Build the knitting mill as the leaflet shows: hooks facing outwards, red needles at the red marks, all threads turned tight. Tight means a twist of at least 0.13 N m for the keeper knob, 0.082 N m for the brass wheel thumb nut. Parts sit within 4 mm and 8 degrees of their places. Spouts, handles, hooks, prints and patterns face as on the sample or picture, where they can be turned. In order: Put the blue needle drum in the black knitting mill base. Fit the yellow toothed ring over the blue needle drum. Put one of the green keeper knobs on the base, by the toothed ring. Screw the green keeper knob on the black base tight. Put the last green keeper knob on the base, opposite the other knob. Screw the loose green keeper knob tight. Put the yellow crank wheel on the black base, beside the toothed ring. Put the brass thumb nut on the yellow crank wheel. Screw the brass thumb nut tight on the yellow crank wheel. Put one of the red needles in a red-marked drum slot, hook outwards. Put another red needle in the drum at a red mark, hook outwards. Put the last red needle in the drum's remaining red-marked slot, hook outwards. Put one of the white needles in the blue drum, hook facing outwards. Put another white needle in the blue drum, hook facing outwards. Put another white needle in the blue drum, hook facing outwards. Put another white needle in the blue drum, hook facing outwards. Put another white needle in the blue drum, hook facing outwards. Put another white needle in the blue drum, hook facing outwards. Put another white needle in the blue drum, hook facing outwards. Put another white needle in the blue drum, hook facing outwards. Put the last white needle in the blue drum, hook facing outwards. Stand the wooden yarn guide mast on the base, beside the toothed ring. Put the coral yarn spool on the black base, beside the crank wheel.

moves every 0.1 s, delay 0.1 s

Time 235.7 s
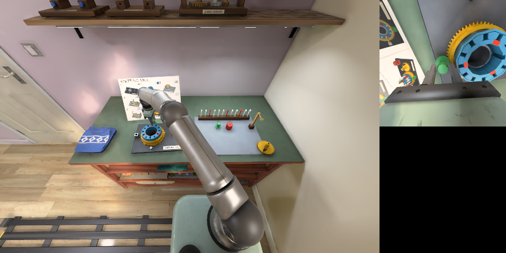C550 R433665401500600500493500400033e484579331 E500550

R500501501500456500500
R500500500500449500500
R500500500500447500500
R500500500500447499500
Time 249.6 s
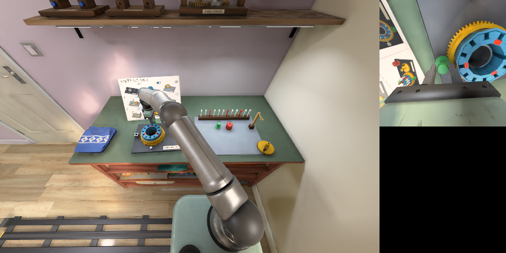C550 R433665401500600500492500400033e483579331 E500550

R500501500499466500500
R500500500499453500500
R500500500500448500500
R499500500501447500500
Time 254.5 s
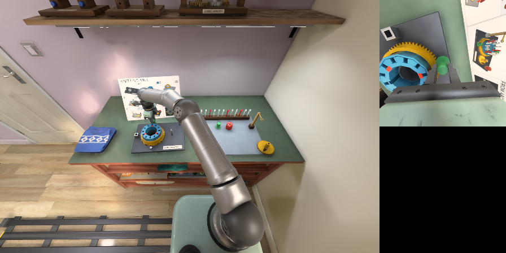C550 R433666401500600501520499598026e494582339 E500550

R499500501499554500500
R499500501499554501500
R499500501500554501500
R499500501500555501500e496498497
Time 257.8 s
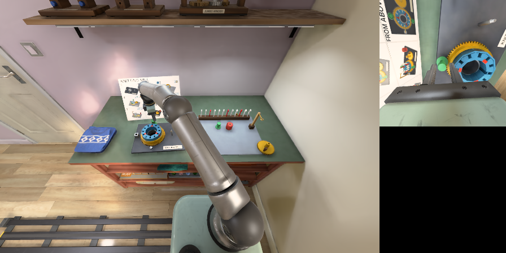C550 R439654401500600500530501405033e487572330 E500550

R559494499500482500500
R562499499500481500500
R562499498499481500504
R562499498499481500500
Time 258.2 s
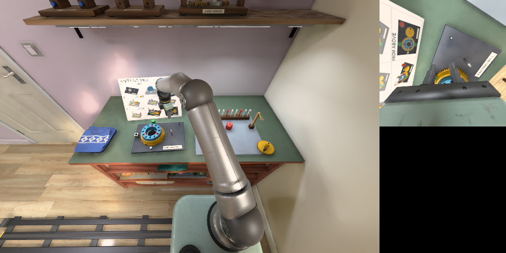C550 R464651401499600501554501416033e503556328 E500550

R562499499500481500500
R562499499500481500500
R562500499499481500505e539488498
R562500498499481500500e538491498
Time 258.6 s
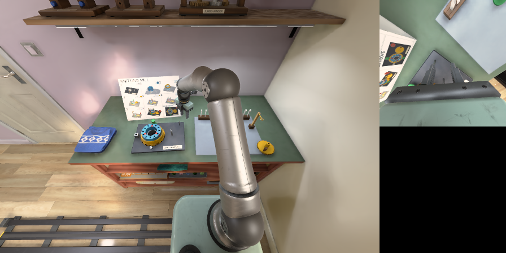C550 R492650400499600500576501435042e519548327 E500550

R562499498500481500500e536492496
R561499498500481499500
R562499499500481499500
R562500499499481500500
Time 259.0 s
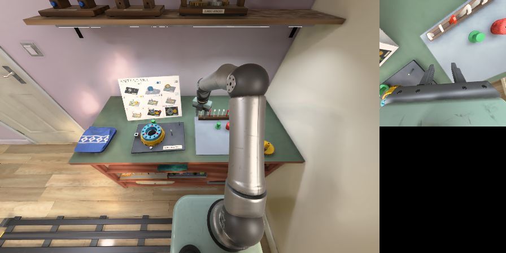C550 R519650400499600500592500460042e535544325 E500550

R560503499499482500500
R554510499500483500500
R542518499500486500500
R524523500
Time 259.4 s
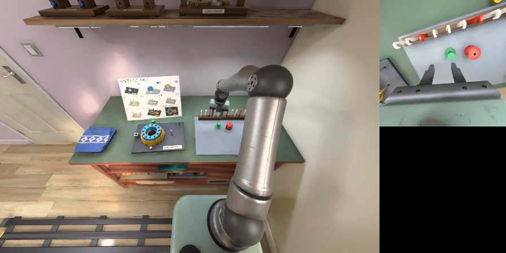C550 R544653399499600499599501486042e549544324 E500550

R508521500500498500500
R501512500
hold
R500500500
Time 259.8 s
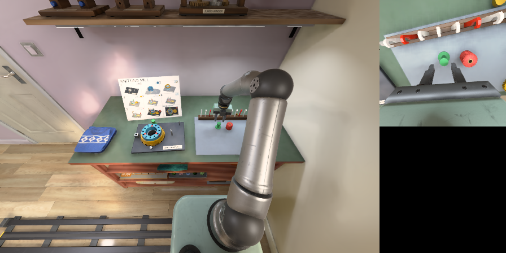C550 R548660399499600499599501490042e553548327 E500550

hold
R500502500
R502511500501498499500
R503520500501497499500
R502522500
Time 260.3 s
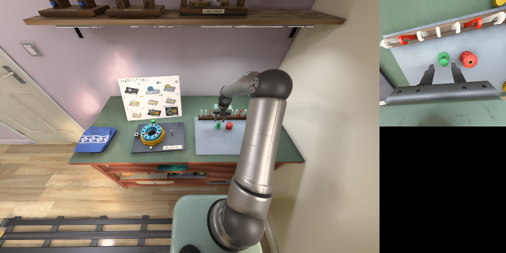C550 R549662399500600500600500491042e553549327 E500550

R500518500
R500510500
R500503500
hold
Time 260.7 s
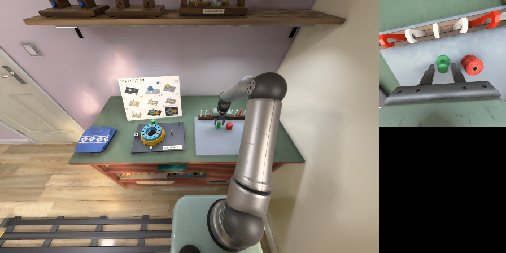C550 R549669399500600500600500492042e553552330 E500550

R500500500500500499481
hold
hold
hold
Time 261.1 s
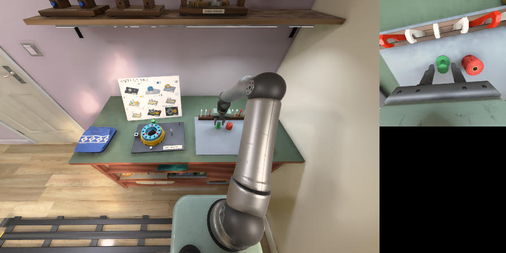C550 R549669399501600500600499492042e553552330 E500550

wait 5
R500500500500500500496
hold
hold
R499489500
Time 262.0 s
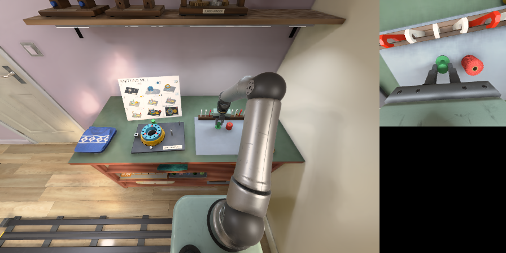C550 R549669399501600500600499492026e553552330 E500550

R497476499500497500500
R489465495500488500500e502482483
R479463491500479501500e500480480
R472472489500473501500e496483484
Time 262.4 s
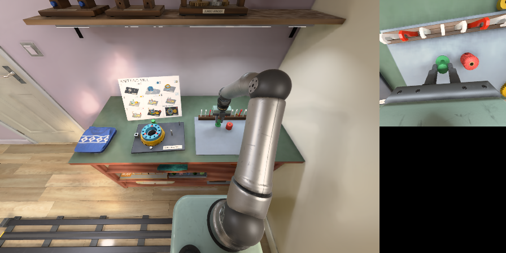C550 R547660398501600500600499500026e553547326 E500550

R468485487500470500500e495489489
R467494487500469500500
R467497487500468500500
R467498487499468500500
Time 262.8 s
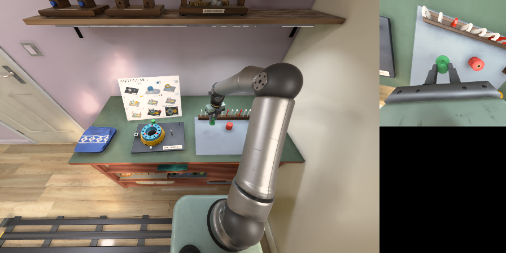C550 R534652393500600501590499543026e551541320 E500550

R467498487499469500500
R467498487500469501500
R467498487500468501500
R467498487500468500500
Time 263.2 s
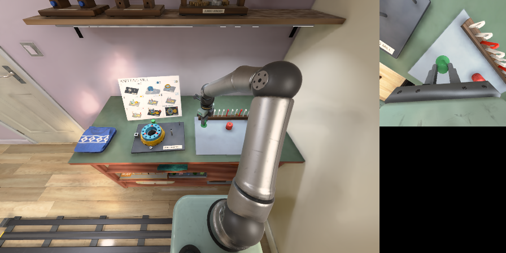C550 R519651387500600500559500580026e549540319 E500550

R467498487500469500500
R467498487500469500500
R468499487500469500500
R468499487500469500500
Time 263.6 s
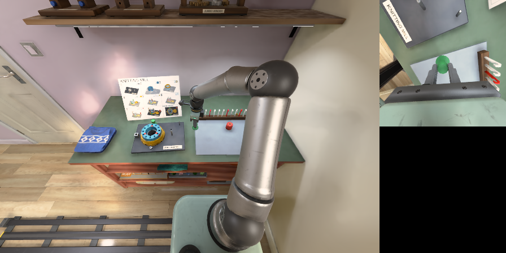C550 R505650381500600500515500599026e546540319 E500550

R467498487500468500500e497504506
R467498487499468500500
R468498487499469501500
R468498487500469501500
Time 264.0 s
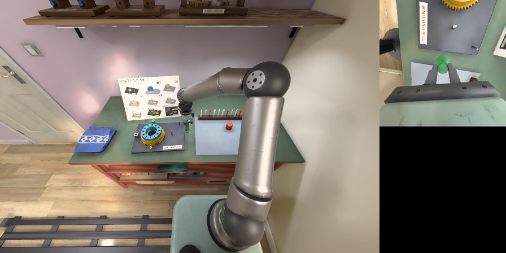C550 R490650375500600500466500594026e544542322 E500550

R467498487500468500500
R467498487500469500500
R467498487500469500500
R468498487500469500500
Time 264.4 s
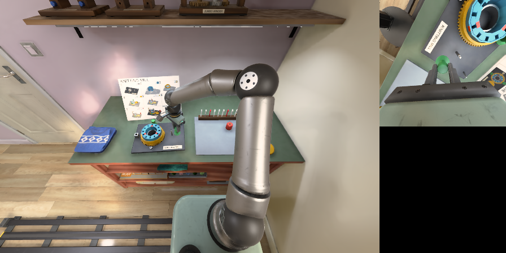C550 R476649370500600500426500568026e540544325 E500550

R467498487500469500500
R467498487500468501500
R467498487500468501500
R468499487500469500500e486514512
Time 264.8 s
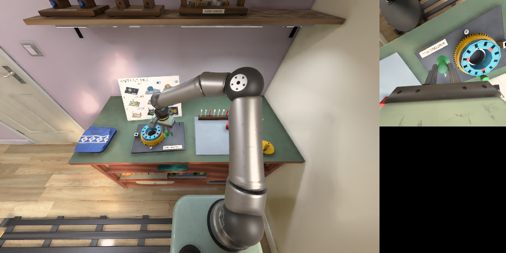C550 R461648364500600500403500525026e534548329 E500550

R468499487500469500500
R468500487500469500500
R468503487500469500500
R470514488500471500500
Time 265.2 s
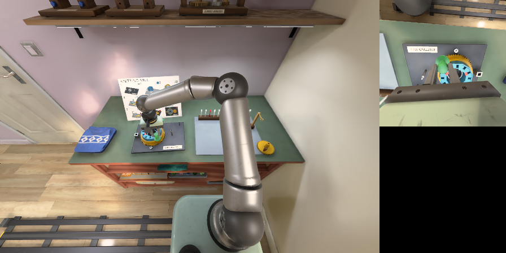C550 R447647358500600500403500477026e527555334 E500550

R475525490500476500500
R485528494501485501500
R494524498
R500514500500499500500
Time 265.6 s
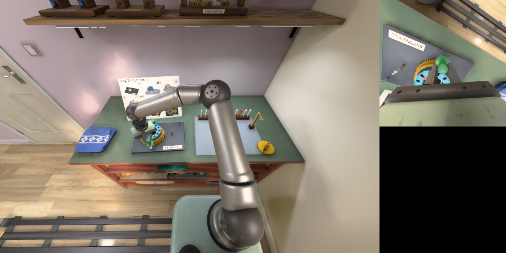C550 R437656354500600500417500445026e519563338 E500550

hold
hold
hold
R499504499
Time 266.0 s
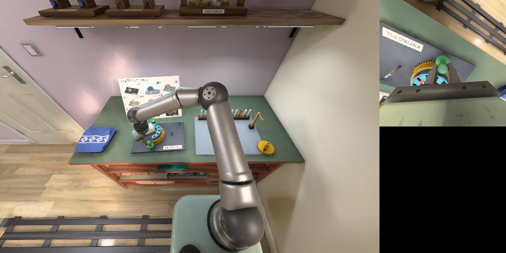C550 R436660354500600500417500444026e518565339 E500550

R499508498
R500510499
R500508500
R500505500
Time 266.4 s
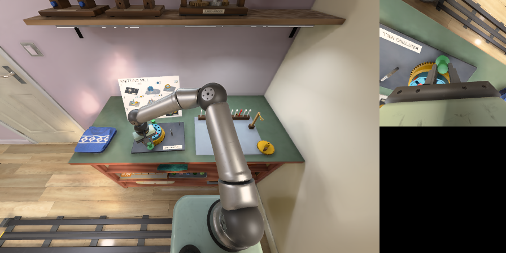C550 R436663353501600500417500444026e517566340 E500550

hold
hold
R500501500500521500500e498497498
R500501500500543500500
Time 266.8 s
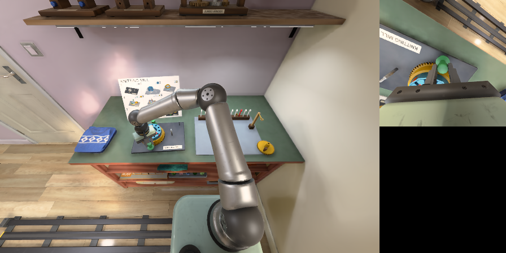C550 R436664353500600500415500447026e517566340 E500550

R500501500500551500500
R500501500500552500500
R500501500501553500500e490488489
R500501500500553500500
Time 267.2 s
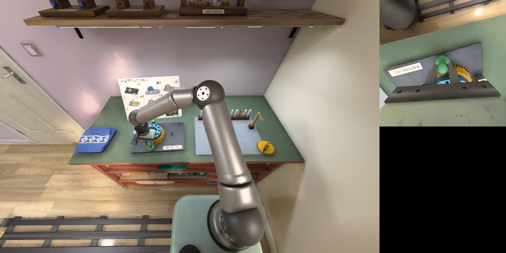C550 R436664353500600500402500522026e513561336 E500550

R500501500500553500500
R500501500500553499500
R500501499500553499500
R500501499500553500500
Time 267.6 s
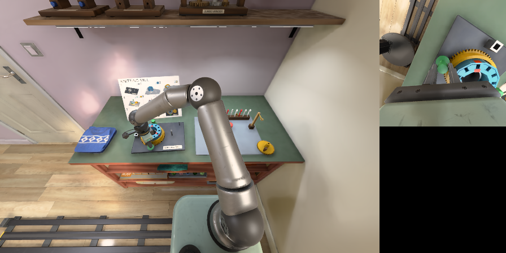C550 R436664353500600500449500586026e509556331 E500550

R500501499500553500500
R500501499500553499500
R500501499500553500500e489494489
R500501499500553500500
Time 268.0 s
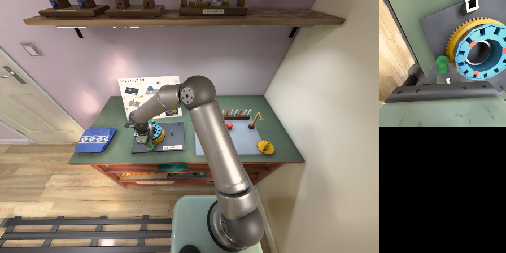C550 R436664353500600500527500596026e503551324 E500550

R500501499499552500500
R500501499499553500500
R500501499499553500500
R500501499499553500500
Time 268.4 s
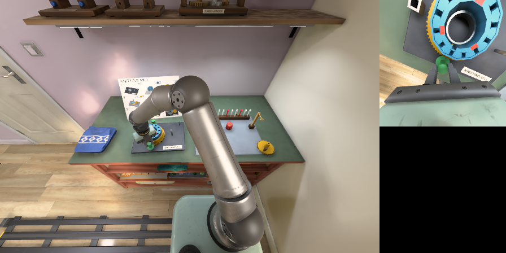C550 R436664353500600500588500547026e498549319 E500550

R499501499499553500500
R499501499500553500500
R500501499500553500500
R500501500499553500500
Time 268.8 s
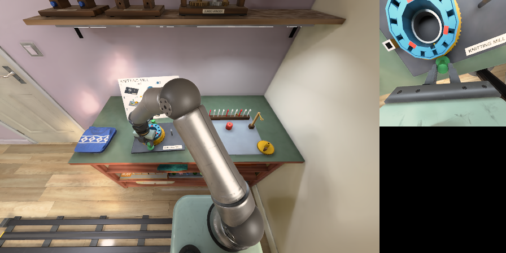C550 R436664353500600500595500469026e492547312 E500550

R500501500500553500500
R499501500500552500500
R499501500500550500500e490500490
R499501500500545500500
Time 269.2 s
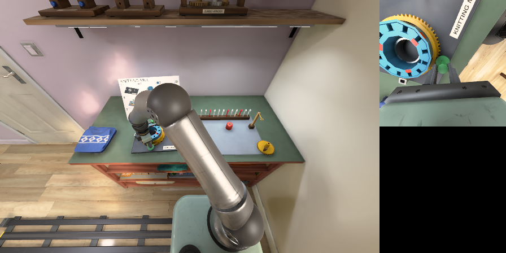C550 R436664353500600500544500410026e486546306 E500550

R500501500500528500500
hold
hold
R499501500500500500500
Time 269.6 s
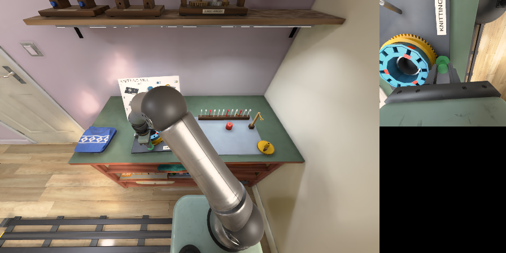C550 R436664353500600500511500401026e484546304 E500550

hold
R499501500500500500510
R500501500500500500507
hold
R500500500
R500500500500496500500
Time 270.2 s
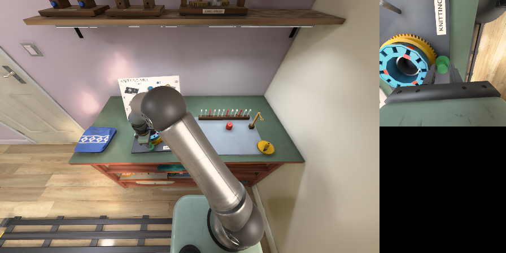C550 R436664353500600500511500401033e484546304 E500550

R500500500500478500500
R500500500500459500500
R500500500500450500500
R500500500500448500500
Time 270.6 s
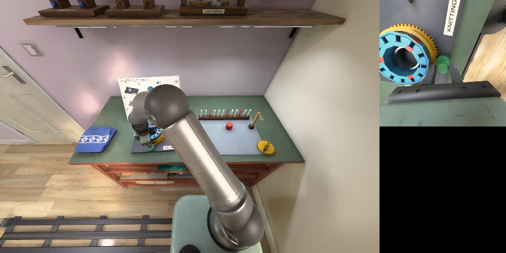C550 R436664353500600500542500409033e486546306 E500550

R500500500500447500500
R500500500499447500500
R500500500499447500500
R500500500500447500500
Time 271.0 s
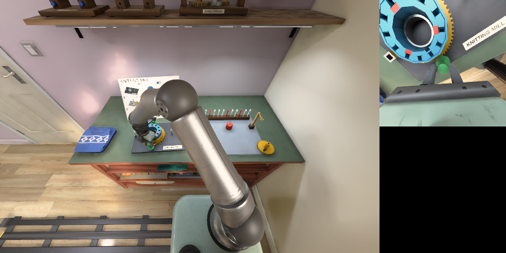C550 R436664353500600500594500467033e491547312 E500550

R500500500500448500500e515504515
R500500500500448500500
R500500500500447500500
R500500499500447500500
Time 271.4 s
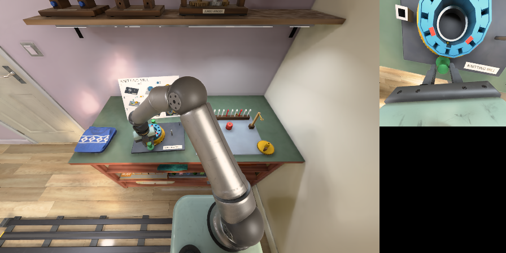C550 R436664353500600500589500545033e497549318 E500550

R500500500500447500500
R500500500499447500500
R500500500499447500500
R500500501500447500500
